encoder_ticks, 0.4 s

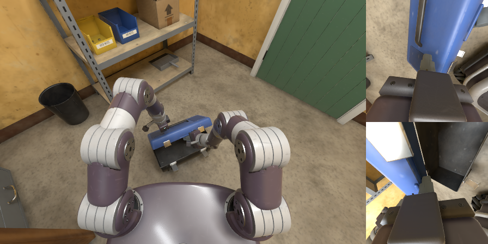R joints -8 45 69 57 127 42 -60, 477 -10 252, 44 60 -67, -64 -31 -70, 0. L joints -8 45 30 82 9 15 -63, 503 120 309, 15 -6 -99, -88 -47 -10, 0. Torso joints 223. Camera 14 1 1088, 57 1 -82, 2 -100 0
1957,2556,2834,2693,3489,2523,1364,0,1960,2562,2389,2977,2153,2213,1326,0,223

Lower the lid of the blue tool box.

1992,2684,2878,2609,3524,2581,1267,0,1850,2675,2356,2890,2156,2276,1427,0,223
